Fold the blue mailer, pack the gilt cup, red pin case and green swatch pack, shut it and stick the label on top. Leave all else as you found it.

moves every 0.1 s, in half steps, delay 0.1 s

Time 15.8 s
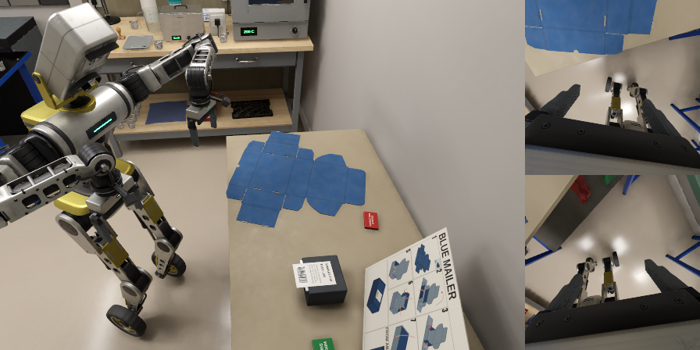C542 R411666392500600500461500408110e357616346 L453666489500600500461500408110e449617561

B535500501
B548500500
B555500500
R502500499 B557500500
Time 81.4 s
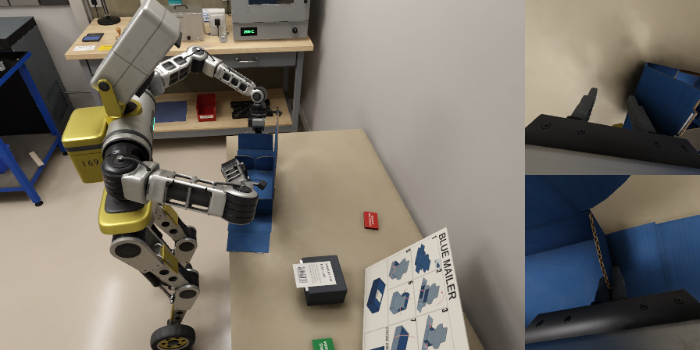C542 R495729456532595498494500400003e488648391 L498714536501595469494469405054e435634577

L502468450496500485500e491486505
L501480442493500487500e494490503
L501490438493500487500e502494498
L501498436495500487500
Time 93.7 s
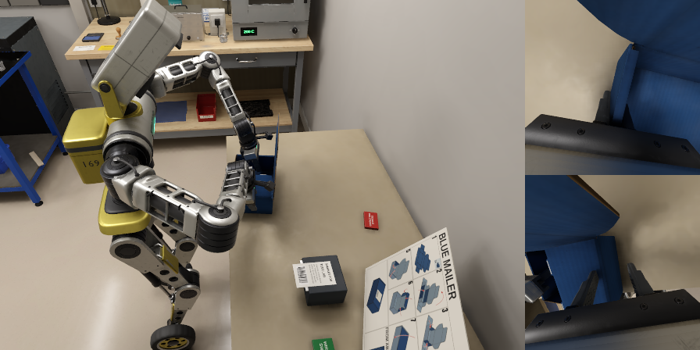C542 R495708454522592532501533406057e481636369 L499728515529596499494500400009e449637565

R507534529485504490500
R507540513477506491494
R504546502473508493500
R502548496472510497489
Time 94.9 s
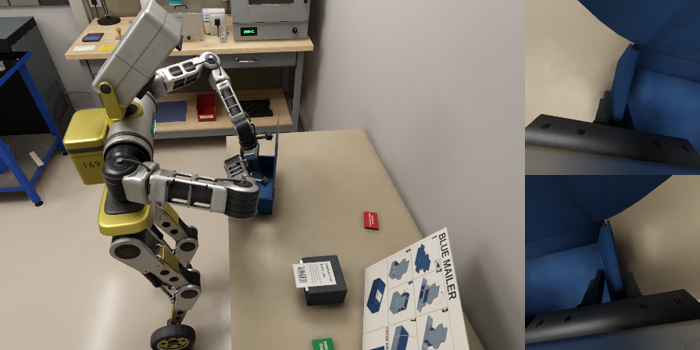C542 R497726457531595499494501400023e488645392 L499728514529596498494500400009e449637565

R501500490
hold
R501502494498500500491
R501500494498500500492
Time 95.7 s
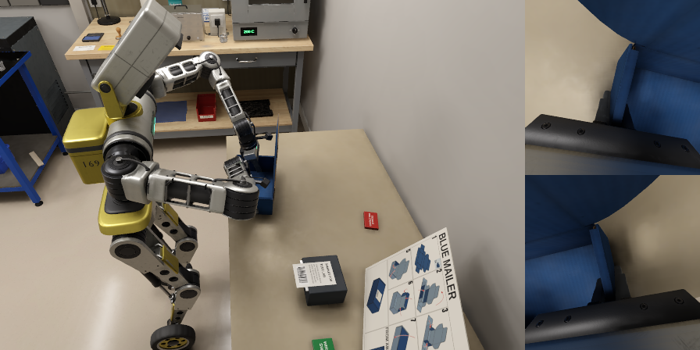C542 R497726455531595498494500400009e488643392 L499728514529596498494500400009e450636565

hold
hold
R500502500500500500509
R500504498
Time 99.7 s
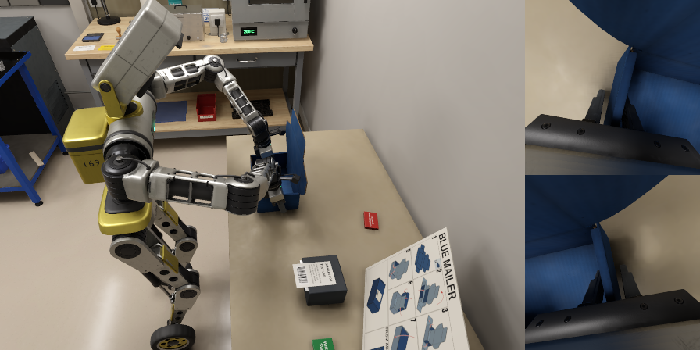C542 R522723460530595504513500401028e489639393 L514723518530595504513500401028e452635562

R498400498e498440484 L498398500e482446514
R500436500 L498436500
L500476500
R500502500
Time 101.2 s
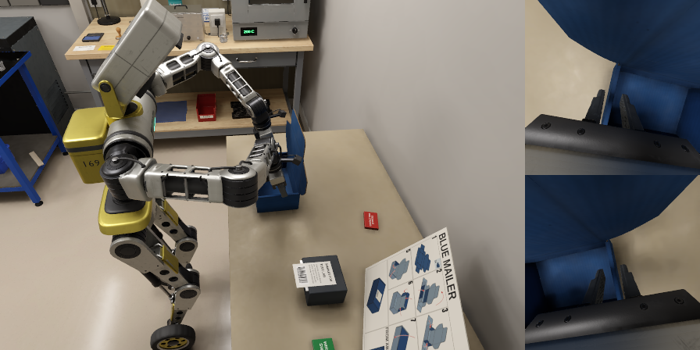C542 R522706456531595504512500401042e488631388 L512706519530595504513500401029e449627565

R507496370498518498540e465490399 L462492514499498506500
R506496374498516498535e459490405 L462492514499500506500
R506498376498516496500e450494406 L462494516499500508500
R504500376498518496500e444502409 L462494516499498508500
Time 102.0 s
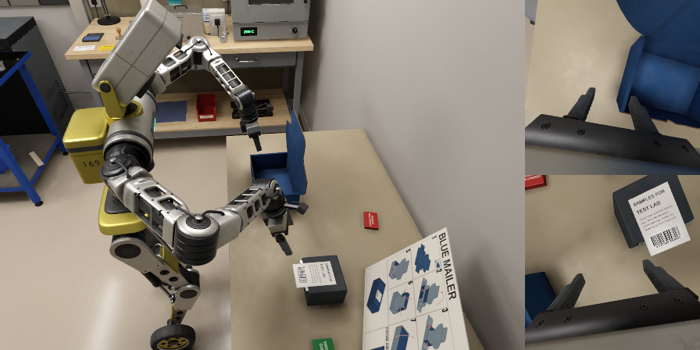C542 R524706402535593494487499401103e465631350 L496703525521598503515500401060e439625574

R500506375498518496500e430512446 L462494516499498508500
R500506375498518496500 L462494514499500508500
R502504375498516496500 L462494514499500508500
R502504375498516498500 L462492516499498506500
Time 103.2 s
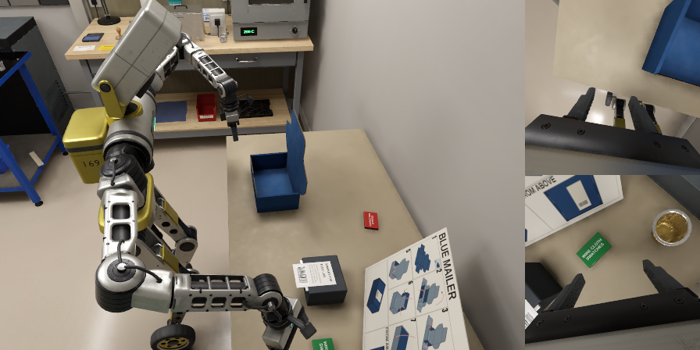C542 R524709319537590478450499413103e435637333 L471698535506600501518500402060e419624584

R500506375498516496500 L462492514499500506500
R500504375498516496500 L462492516499498508500
R500504381498516498500 L464494516499498508500
R501504387498516498500e556500521 L468494512499500506500
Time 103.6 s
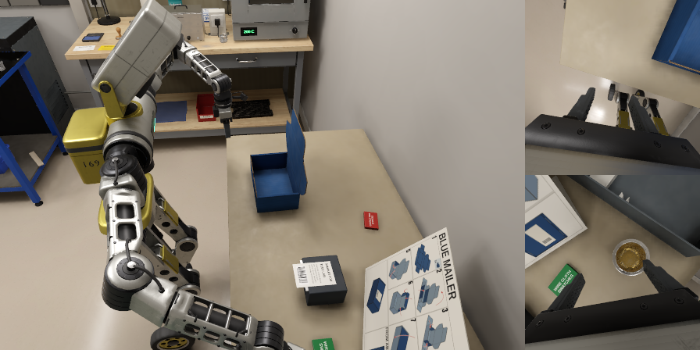C542 R524710295536590474442500419103e440638335 L464696538502600500518500402060e412626586

R502502426498510498500e546500519 L479496508500500504500
R503498470 L492498503
L498500502
hold
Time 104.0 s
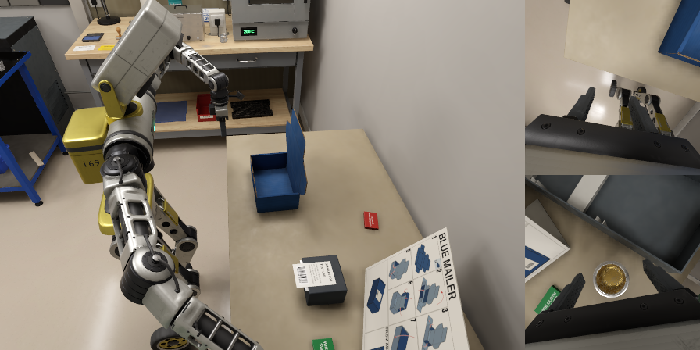C542 R524710286536589472438500421103e446638338 L461696539500600500518500402060e409626587

hold
hold
R502528518
R502554534
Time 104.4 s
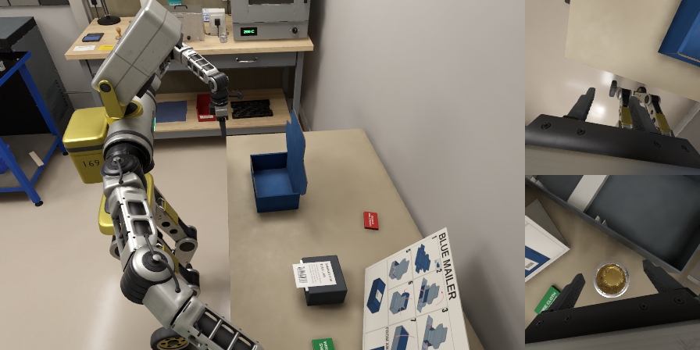C542 R524712287536589472438500421103e447638338 L461696539500600500518500402060e409626587

R501560528
R501550510
R500538500
R500526500
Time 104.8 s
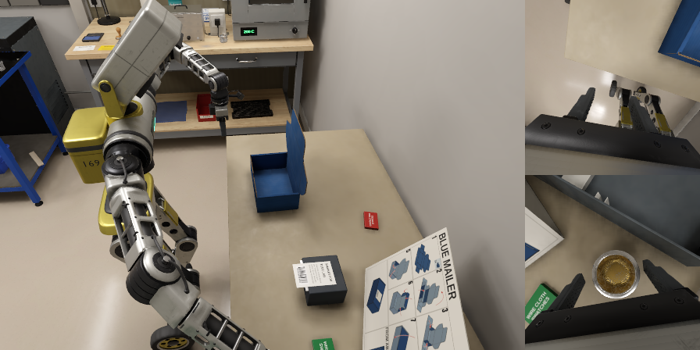C542 R524724290536589472438500421103e450642339 L461696539500600500518500402060e409626587

R498512500
hold
hold
R500500500500500500471
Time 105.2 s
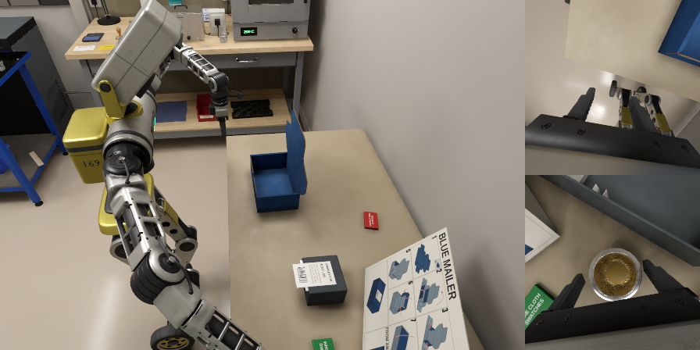C542 R524725290536589472438500421103e450643340 L461696539500600500518500402060e409626587

hold
hold
hold
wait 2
R500458516
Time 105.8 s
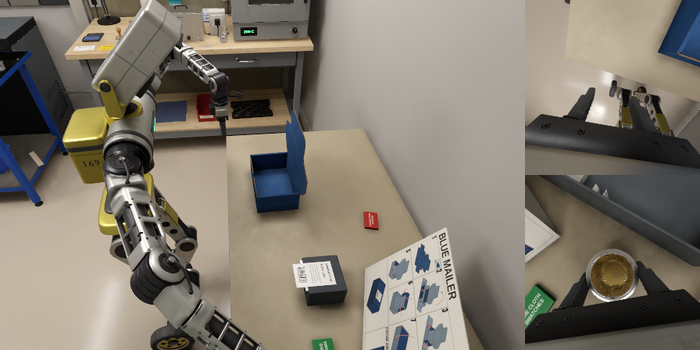C542 R524725291536589472438500421079e450643340 L461696539500600500518500402060e409626587

R500424538500498502500
R496430570502492502500
R497458596502488502500
R497474612502486502500
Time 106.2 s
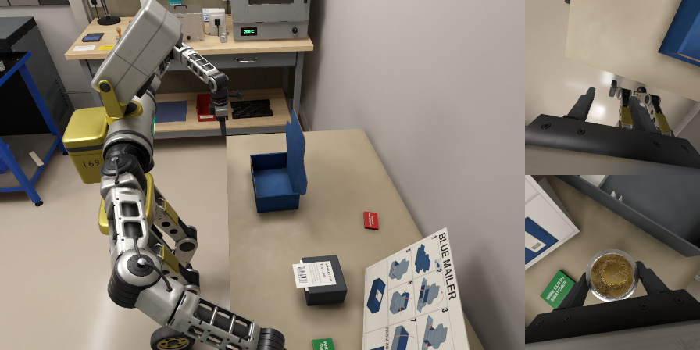C542 R524712304536590474442500418079e438637334 L461696539500600500518500402060e409626587

R496478620502484504500
R496478624502484504500
R496478626502484504500
R496480624502484504500
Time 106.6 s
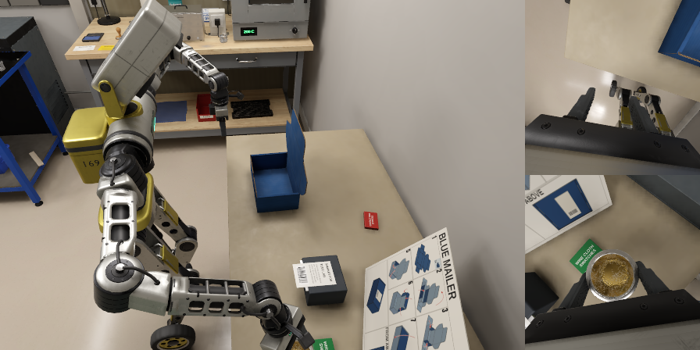C542 R523707330537591479452499412079e434637333 L461696539500600500518500402060e409626587

R496480624502484504500
R496480626502486504500
R496480624502486504500
R494480624502484504500
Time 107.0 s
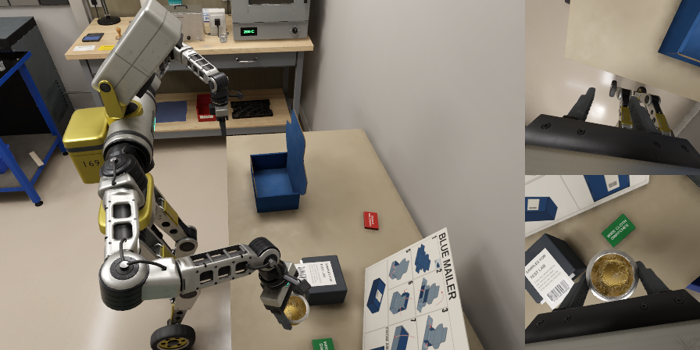C542 R522703356536592483461498408079e439636335 L461696539500600500518500402060e409626587

R494480624502484504500e552482520 Le498500500
R496478624502484504500
R496476622502486504500
R494480622503486506500
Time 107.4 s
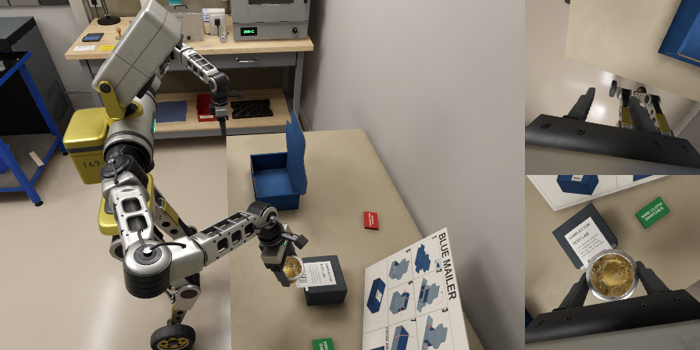C542 R521698383535593487472498404079e451632340 L461696539500600500518500402060e409626587

R496480622504484504500
R496480624502484504500
R494480624502484504500e573472567
R496480622502486504500
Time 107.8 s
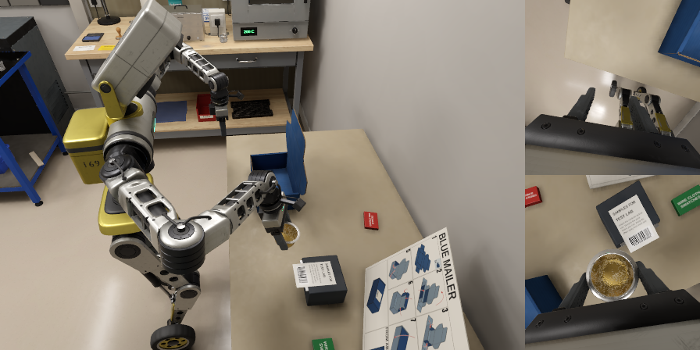C542 R520694409533594492483498401079e467628352 L461696539500600500518500402060e409626587

R496482622502486502500
R496492622502484502500
R496502622502484504500
R496512622502486504500e551500596
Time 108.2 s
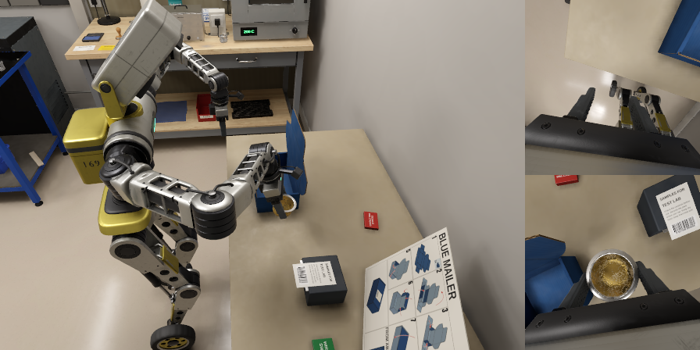C542 R519692435531595496494498400079e480625370 L461696539500600500518500402060e409626587

R496520622502486502500e545506602
R498522623504484502500e536510605
R498522623504484504500e528518606
R498522623502484504500e520520609
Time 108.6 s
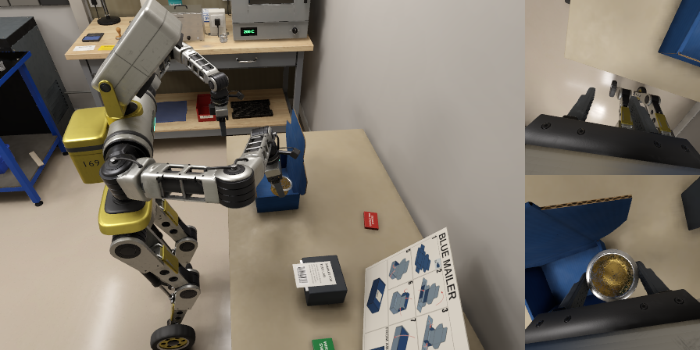C542 R518697465528596501506499400079e488627393 L461696539500600500518500402060e409626587

R497520614502486502500e511522600
R498512572502492500500e503512561
R499504524
hold
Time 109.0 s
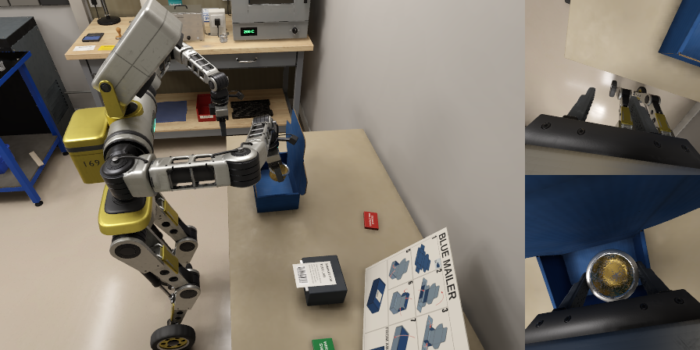C542 R518699478527596503511500401079e490630407 L461696539500600500518500402060e409626587

hold
hold
hold
hold
R500498498
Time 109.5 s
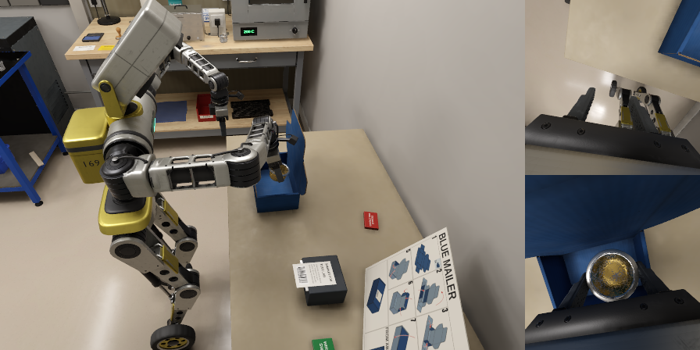C542 R518699477527596503511500401079e490630407 L461696539500600500518500402060e409626587

hold
hold
hold
R502536498500498500500
R502572498
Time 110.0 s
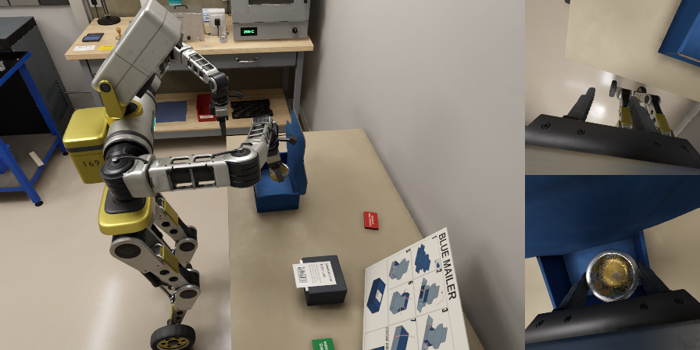C542 R518699477528596503511500401079e490632407 L461696539500600500518500402060e409626587

R500590498
R500584498
R500562500e499530512
R500536500
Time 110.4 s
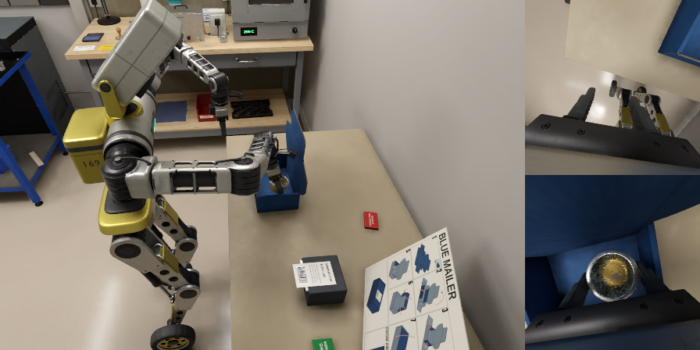C542 R518718477527596503512500401079e490641409 L461696539500600500518500402060e409626587

R500520500
R498520500
R500516500
R500512500
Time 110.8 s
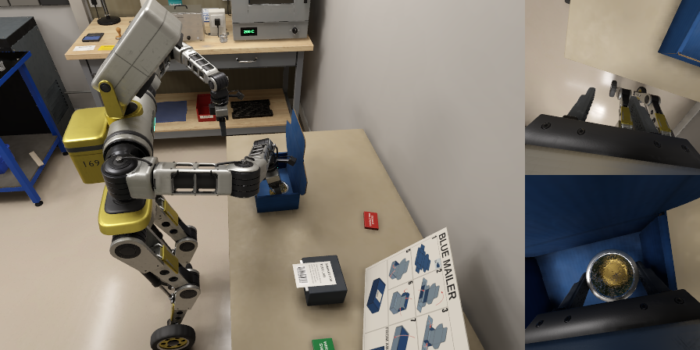C542 R518723477527596503512500401079e489643409 L461696539500600500518500402060e409626587

R500508500
R500508500
R500508500
hold
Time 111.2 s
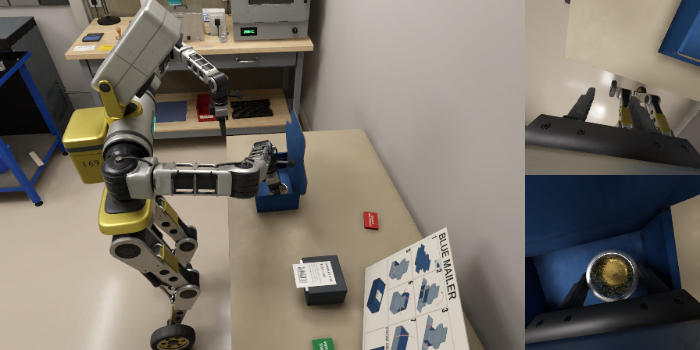C542 R518724477528596503512500401079e489644410 L461696539500600500518500402060e409626587

hold
hold
R500504500500500500511 L505500494
R500500500 L508500487
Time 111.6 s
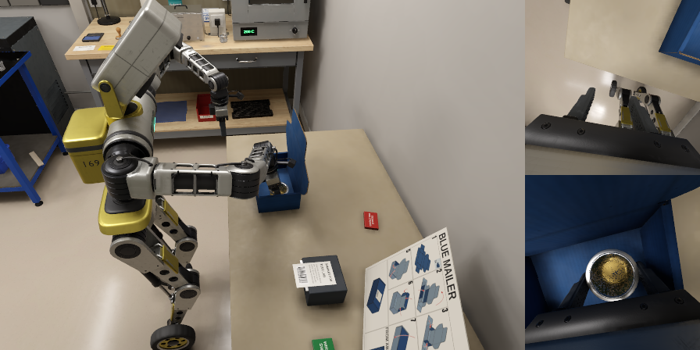C542 R518724477528596503512500401083e489644410 L461696539500600500518500402060e410626587

R502486500 L510500485
R500468500 L510500485
R500448500 L510500485
R500434500e503458492 L510500483
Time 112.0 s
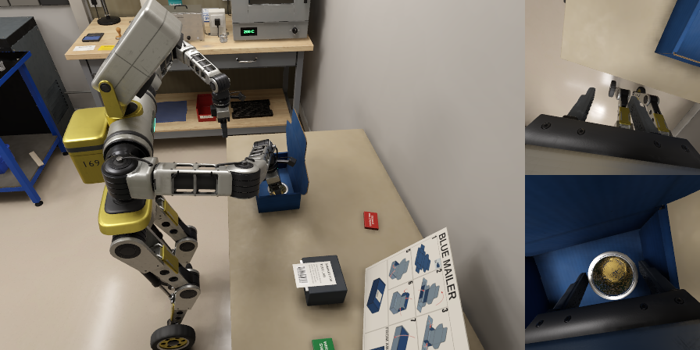C542 R518720477528596504512500401090e490641408 L463696536500600500518500402060e414624586

R500424500 L510500483
R497422494500500502470 L510500485
R479444457499498508500 L508500485
R459472421497496512500 L508500485
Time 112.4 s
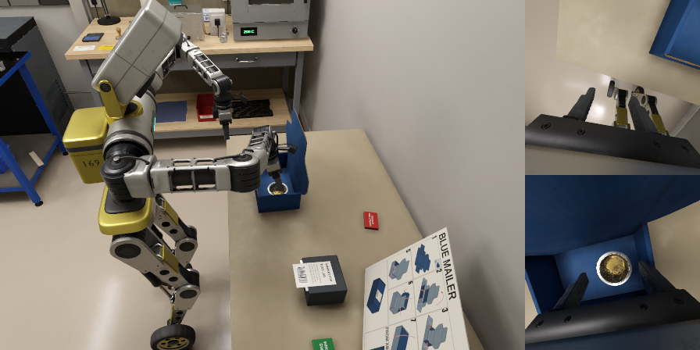C542 R517704476527596504512500401067e490632403 L465696532500600500518500402060e419623584

R447486399496498514500e487482402 L510498483
R445486399498498516500e479484399 L510500485
R445486399498496516500e473488404 L510500485
R445488399496496516500e465490401 L510500485
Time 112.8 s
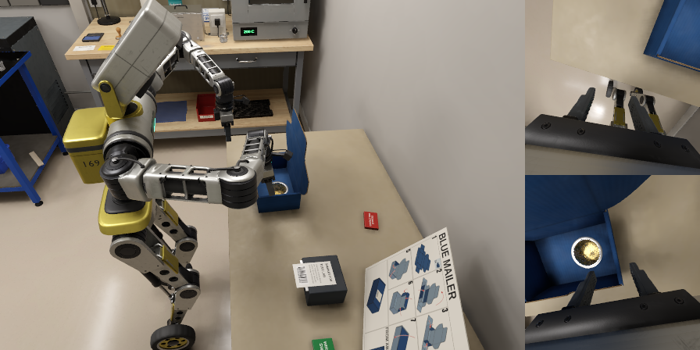C542 R505700452516599503515500401060e486629382 L467696529500600500518500402060e423622582

R445488397496498518500e458492407 L510500485
R445486397496498518500e450494408 L510500485
R445486397496496516500e442496411 L510500485
R448488406496496514500 L508500485
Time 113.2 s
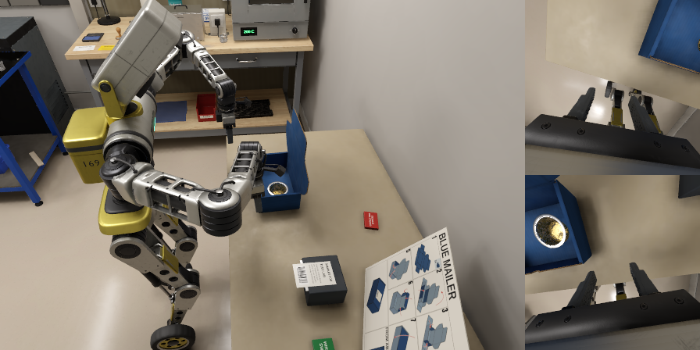C542 R495697434506600501517500401060e475628362 L469696526500600500518500402060e427621580

R467494440499498510500 L505500491
hold
hold
R500500500498500502500
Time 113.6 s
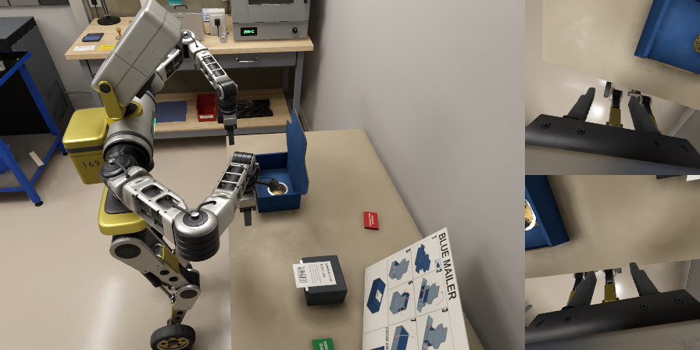C542 R489696423501600501519501402060e469628355 L470696524500600500518500402060e428621580

hold
hold
hold
B500500506
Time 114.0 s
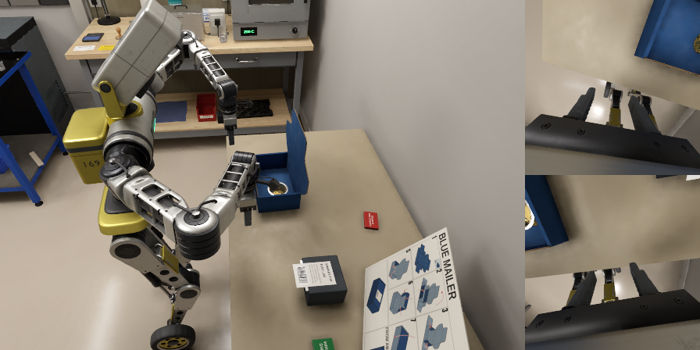C542 R489696423500600500519500402060e470628355 L470696524500600500518500402060e428621580

B500500517
B500500530
R500500502 B500500541
L498500502 B500500551
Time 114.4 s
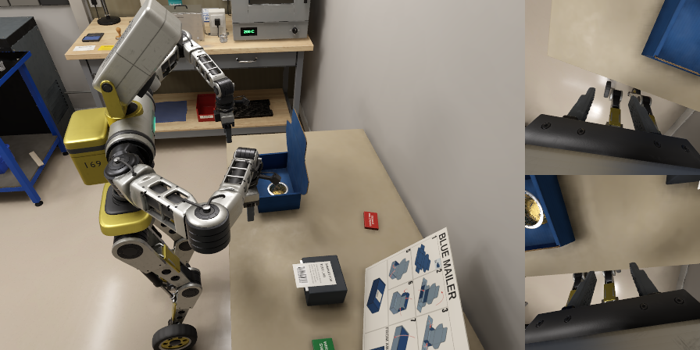C542 R492696431500600500526500404060e478628361 L465696530500600500526500403060e418621582

R502500502 B500500560
B500500567
R499500502 B500500573
B500500577
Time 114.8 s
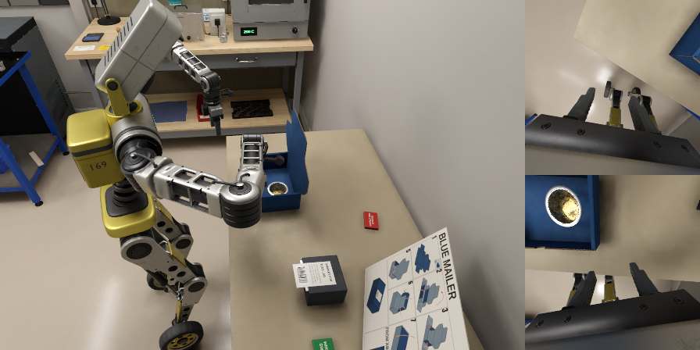C542 R495696451500600500544500410060e495628380 L449696543500600500544500410060e393621585

B500500579
B500500578
L500500500500498500500 B500500576
B500500572
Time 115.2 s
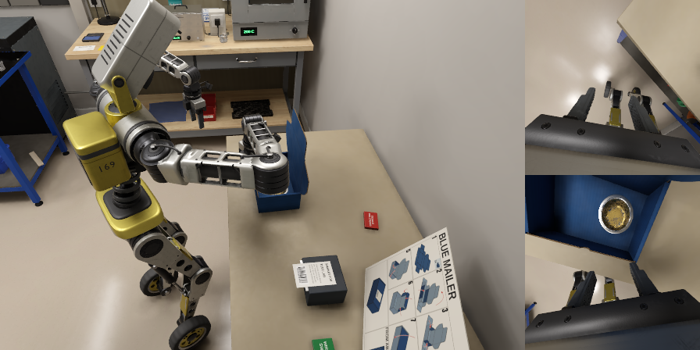C542 R493696478500600500566500425060e510628406 L425696554500600500566500425060e364621581

L500500500500500500500 B500500566
B500500558
B500500548
B500500537
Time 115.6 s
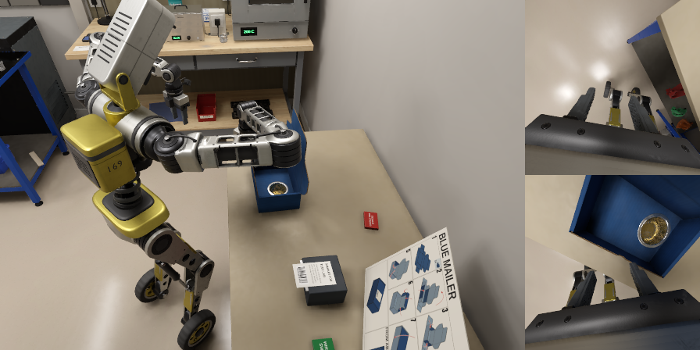C542 R489696494500600500577500437060e517628427 L409696558500600500577500437060e342621574

R501500499 L501500499 B500500526
B500500514
R500500497 L503500500
hold
